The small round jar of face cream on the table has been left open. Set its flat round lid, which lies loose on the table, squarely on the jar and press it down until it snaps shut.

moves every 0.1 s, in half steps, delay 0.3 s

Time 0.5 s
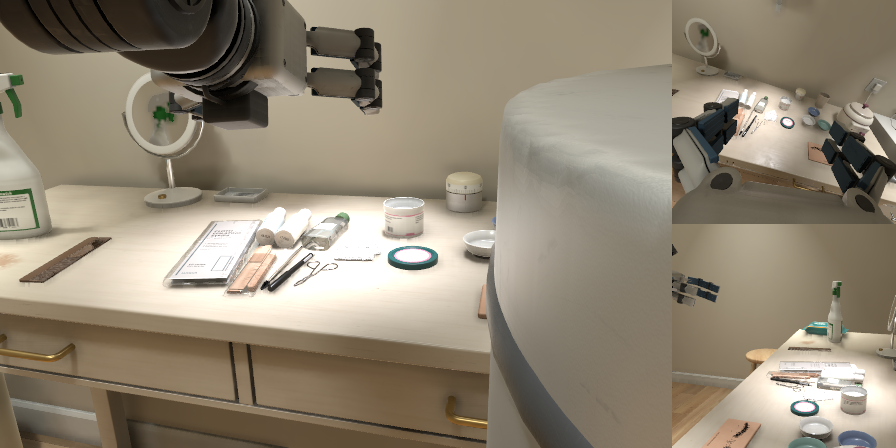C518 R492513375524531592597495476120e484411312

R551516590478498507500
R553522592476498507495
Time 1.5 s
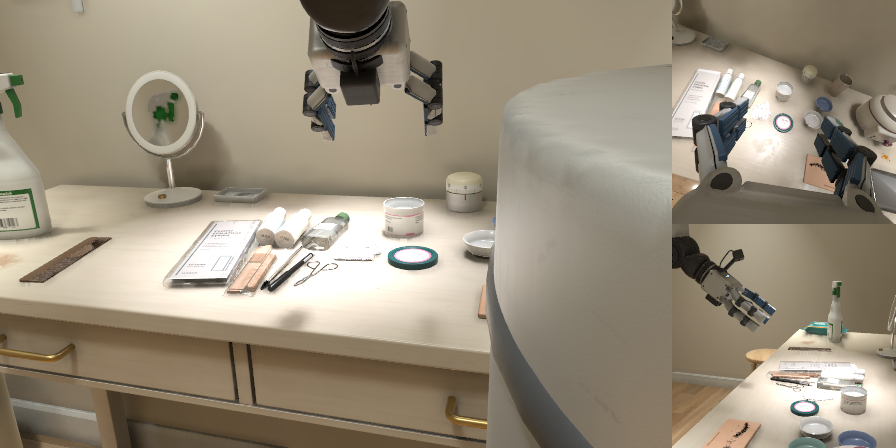C518 R513526414517562576598497481101e514407341

R530586559476496509500
R524592553478496509500
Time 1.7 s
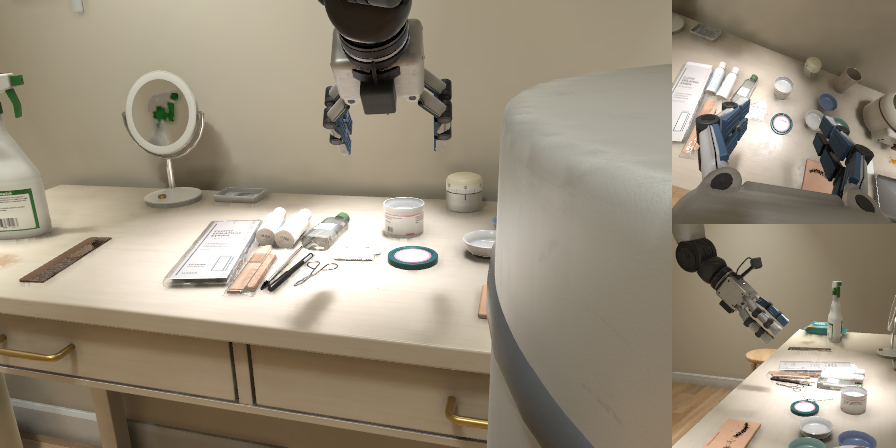C518 R519534423515570570598497482098e521413349

R517592543480498507500
R511582534486498504500
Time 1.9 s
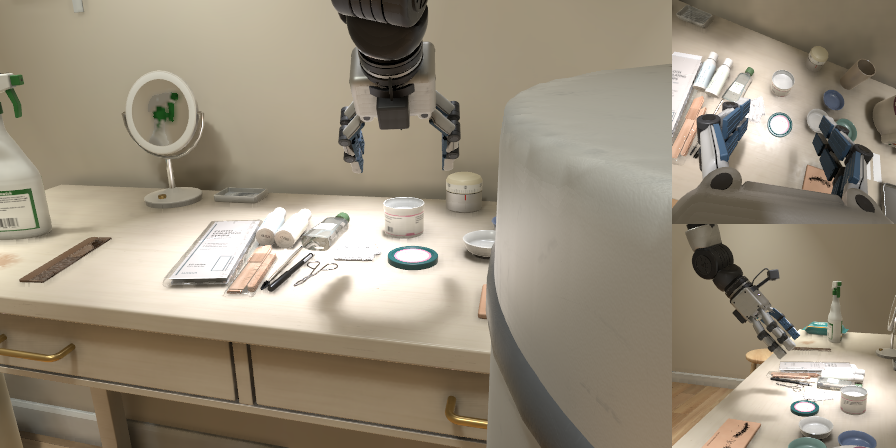C518 R522542430512576564599498483098e525419355

R505566522
R502550512
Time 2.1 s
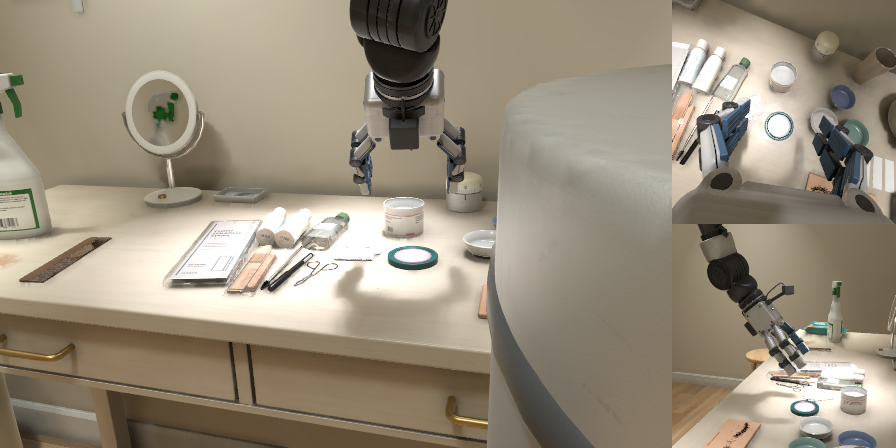C518 R524552434510581558599499484098e528427360

R500532506498500500500
hold
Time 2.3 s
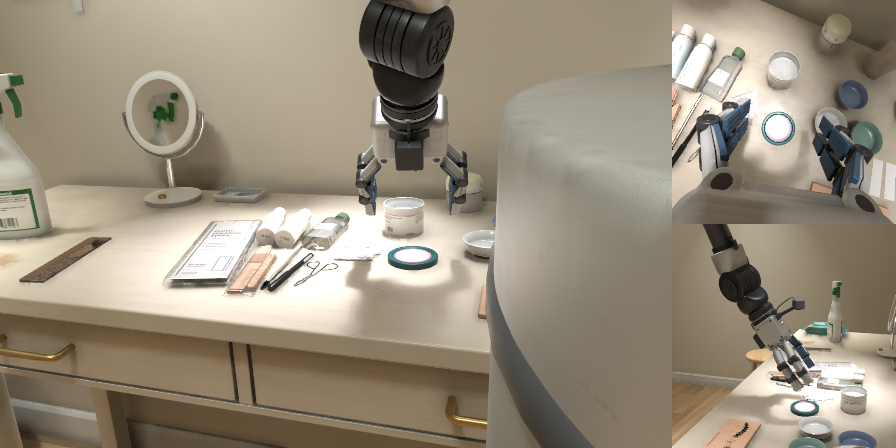C518 R525557437509582556599500484098e528430362

R498502502
hold
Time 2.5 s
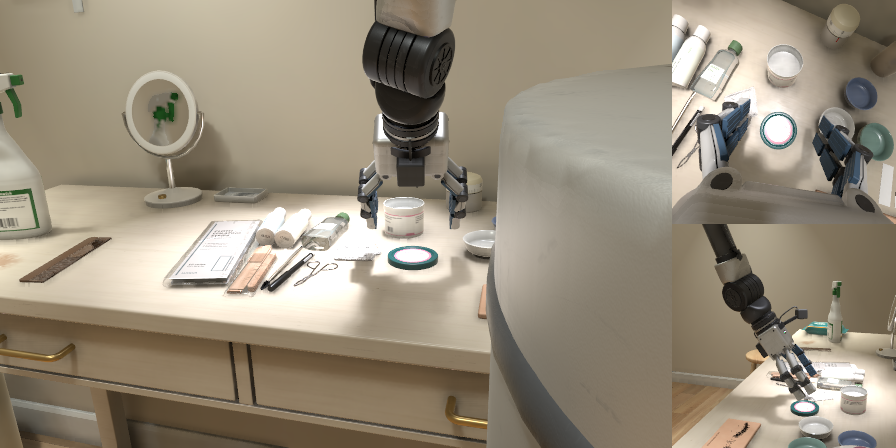C518 R525562438509583556599500485098e529437364

hold
R500514504502500500487
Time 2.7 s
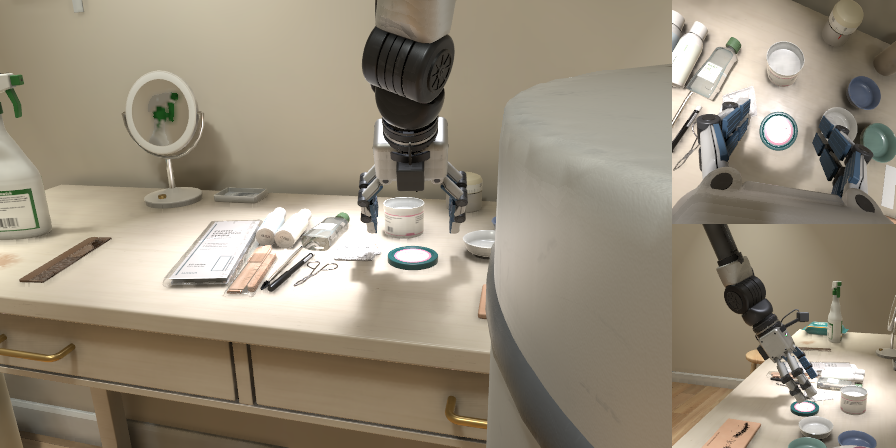C518 R525562438509583555599500485098e529437364

R500526506
R500536506
R498534506
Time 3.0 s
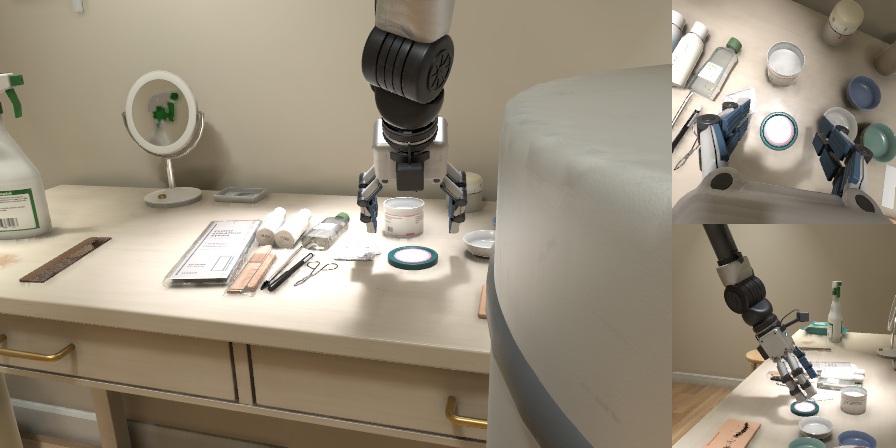C518 R525563438509583556599500485097e528438365

R500530500
R500520500
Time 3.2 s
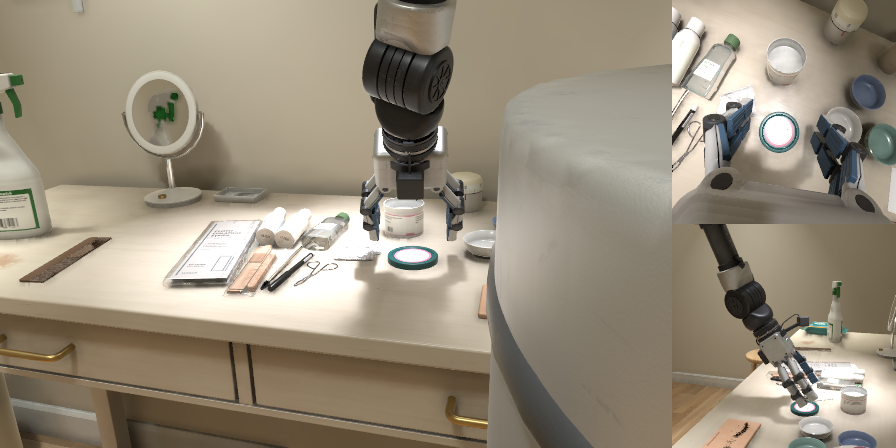C518 R525567439509582556599500485085e528441366

R500510500
R500506500
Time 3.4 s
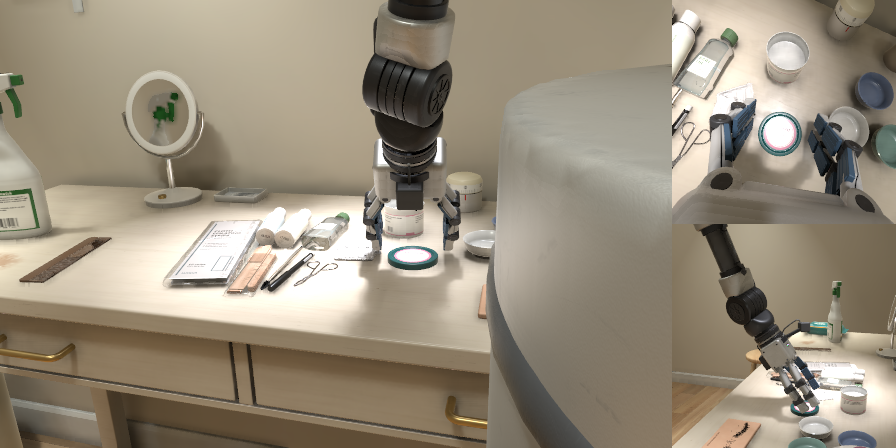C518 R525570439509583556599500485085e528444366

R500504500
hold
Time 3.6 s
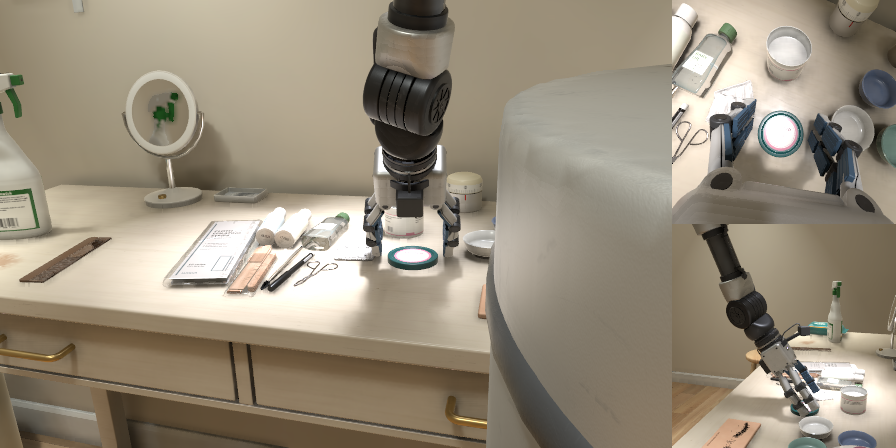C518 R525571439509582556599500485085e528445367

hold
R500500500500500502473
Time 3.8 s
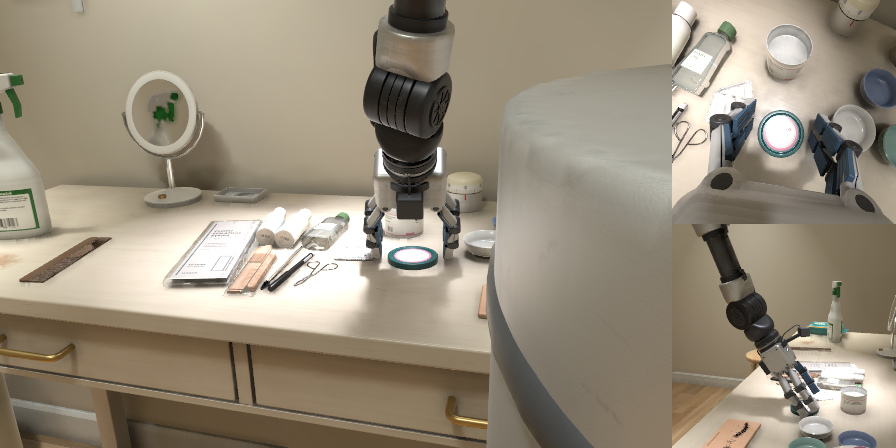C518 R525572439509582556599500485085e528446367

hold
hold
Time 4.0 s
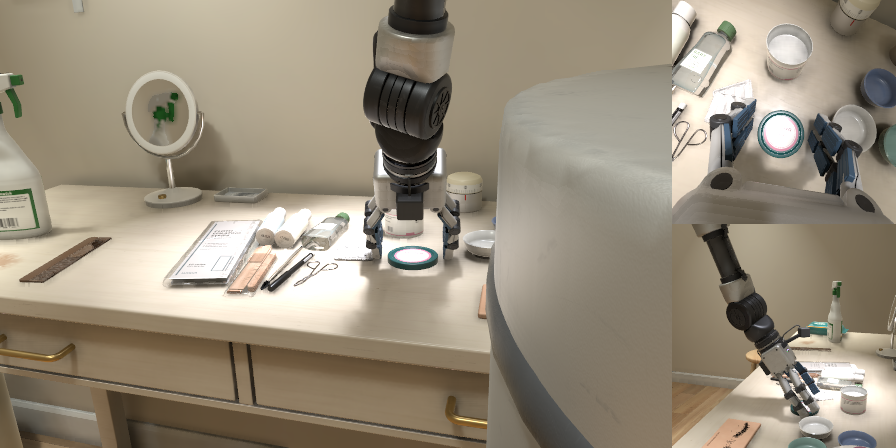C518 R525572439509582556599500485085e528446367

hold
hold
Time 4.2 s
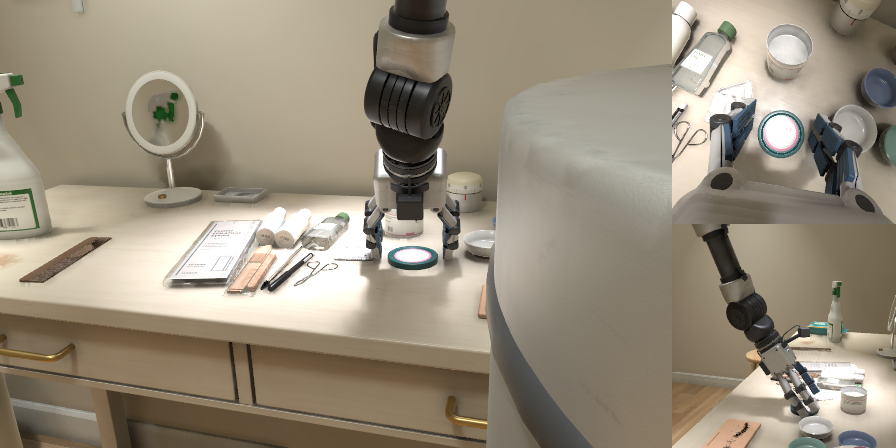C518 R525572439508582556599501485081e528446367

hold
hold
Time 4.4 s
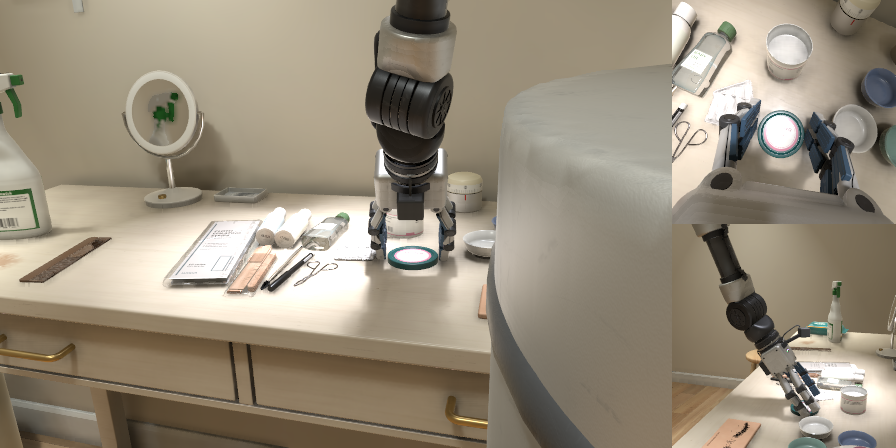C518 R525572439508582556599501485071e528446367

hold
hold
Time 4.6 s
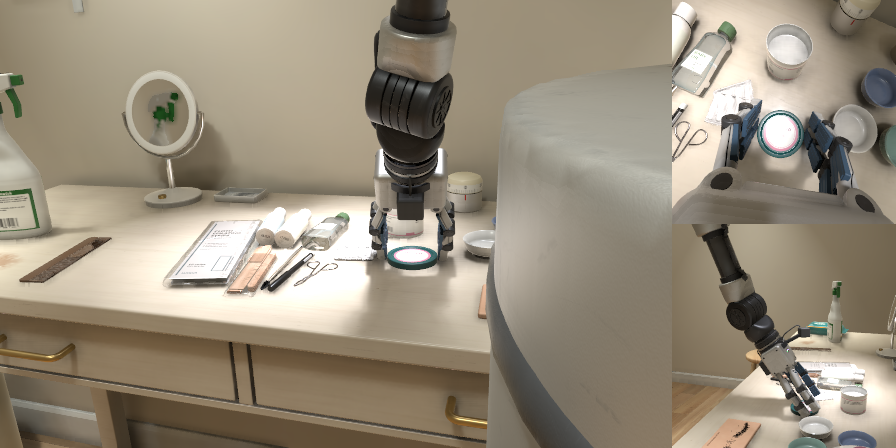C518 R525572439508582556599501485070e528446367

hold
R500482500
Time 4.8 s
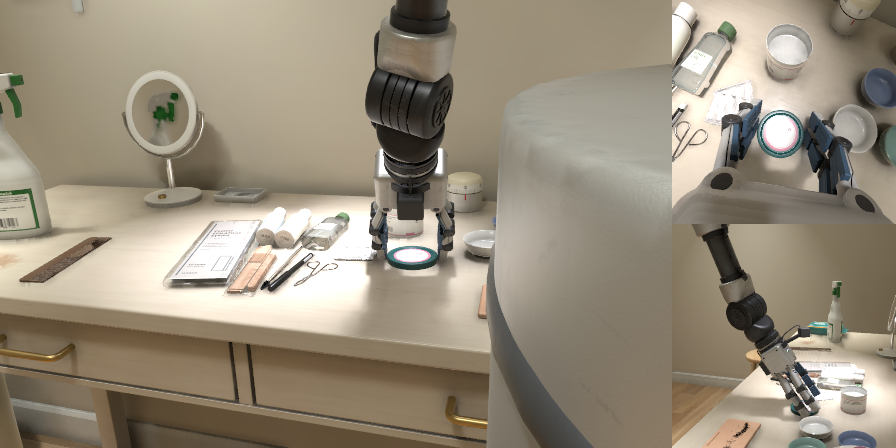C518 R525572439508582556599501485070e528446367

R498460502500502500500
R498434512500506500500
R497422524500510498500
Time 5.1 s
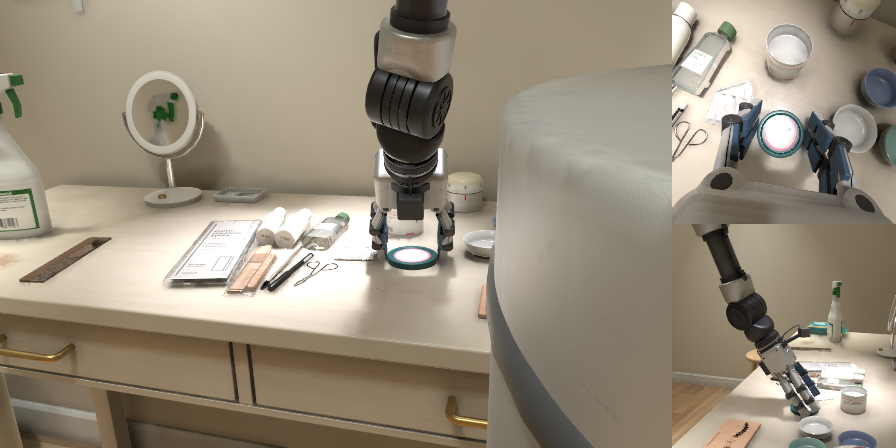C518 R525572439508583556599501485070e528446367

R495430544498512498500
R492448558498514500500
